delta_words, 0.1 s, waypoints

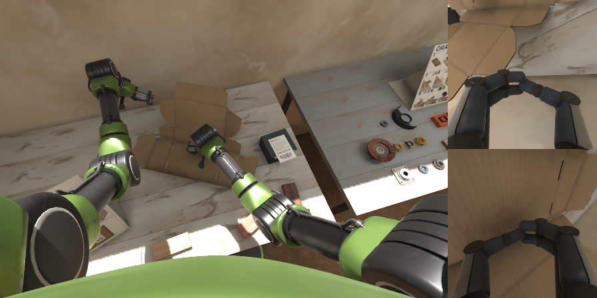R -124 867 415, -52 81 27, -82 -56 9, 0, tips 0 -4 128, 12 4 130, -12 4 130. L -306 733 584, 60 79 14, -78 53 34, 0, tips 0 4 128, 12 -5 130, -12 -4 130. Base. Camera 902, 0 90 44, 100 0 0

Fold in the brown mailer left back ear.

R down 39 near 1 tipnear 6 tipleft 1t500500500i500500500m500499499 L right 4 down 124 near 1 ccw 1t500499500i500500500m500500499 B500500500
